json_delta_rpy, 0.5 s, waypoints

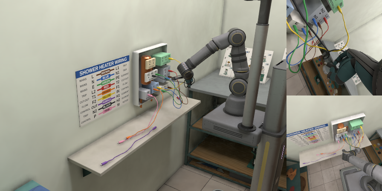R 359 12 238, -6 -34 -94, 38 -88 29, 1, tips 15 28 90, 15 47 92, 5 38 53. Base. Camera -478 1497 835, 59 -72 -37, -77 -63 1

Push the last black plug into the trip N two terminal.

{"arm": {"position": {"x": 3.2, "y": 2.3, "z": 7.9}, "rotation": {"roll": 0.0, "pitch": -0.5, "yaw": -0.7}, "grip": 0.00, "thumb": {"thumb_x": 2.1, "thumb_y": 15.8, "thumb_z": -8.8}, "index": {"index_x": 3.5, "index_y": -14.7, "index_z": -9.4}, "middle": {"middle_x": 0.0, "middle_y": -1.0, "middle_z": 1.5}}, "base": {"forward": 0.2, "left": 0.4, "turn_left": 0.0}}
